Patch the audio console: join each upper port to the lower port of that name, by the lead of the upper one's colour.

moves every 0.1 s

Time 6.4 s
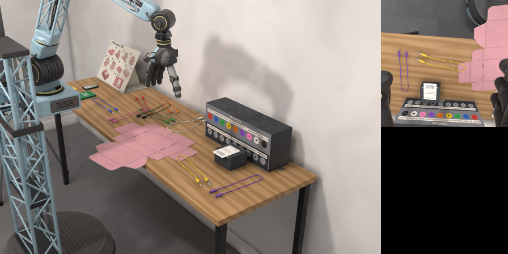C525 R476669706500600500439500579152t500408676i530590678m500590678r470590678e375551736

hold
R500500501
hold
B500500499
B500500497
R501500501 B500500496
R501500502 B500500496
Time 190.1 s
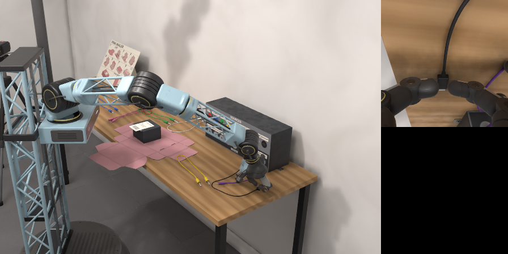C525 R577776681523592530435491576012t500480658i530596675m500515661r470594677e461655660

Rt500496500m500504500
R498505502t500494500i500505498m500508500r500510495
R498501501t500494500i500514493m500508500r500517491
R498494501t500497500i500526484r500517491
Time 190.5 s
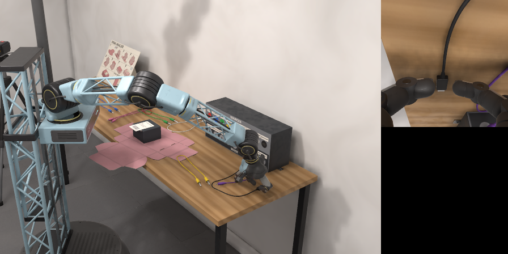C525 R577776681523593530435492575025t500474658i530604671m500522661r470605671e460655660

R499486501i500524484m500503499r500516489
R499483500i500519485r500512491
R499487500i500507494r500510491
R500493500i500501499r500511490
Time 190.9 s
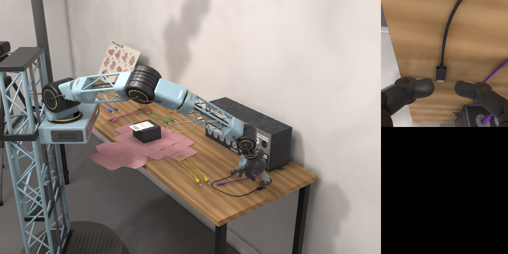C525 R577771682525592528434495575027t500474658i530625656m500524660r470617664e459650660

Ri500499501
Rr500509492
Rr500508493
Rr500505496
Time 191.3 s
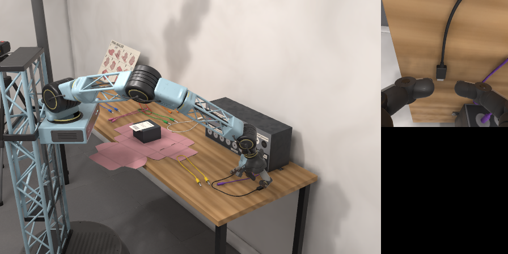C525 R577770681525592528434495575027t500474658i530624657m500524660r470622659e459649660

R500501500500501500500r500503497
R500503499500502500500
R500508499500503500500
R500512499500503500500
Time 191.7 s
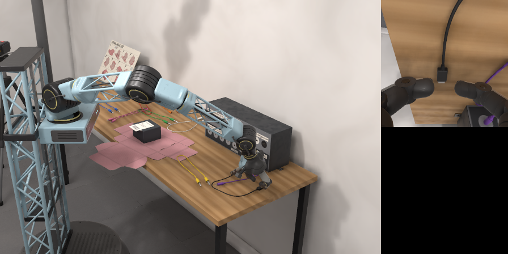C525 R577773681526592528437495577027t500474658i530624657m500524660r470625657e459650660

R500515499500502500500
R500515500
R500513500
R501510500
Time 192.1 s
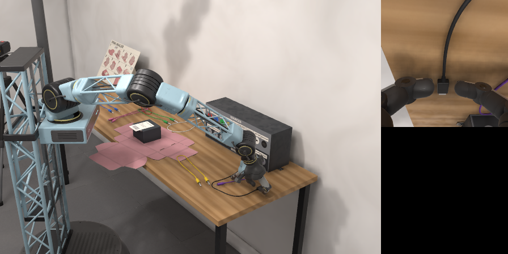C525 R577778681526592527438495578027t500474658i530624657m500524660r470625656e460653660

R500506500
R500504501
R500502501
hold
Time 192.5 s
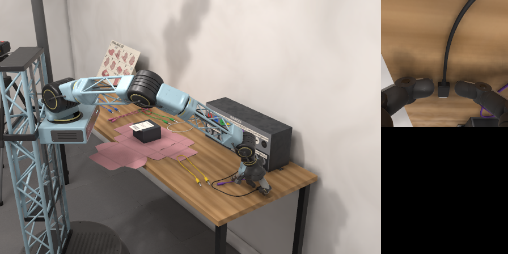C525 R577780681527592527438495578027t500474658i530624657m500524660r470625656e460654660

R499502500
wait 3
R499501501t500501500m500499500
Rt500504500m500495500
R498501500
R499501500t500504500m500495500
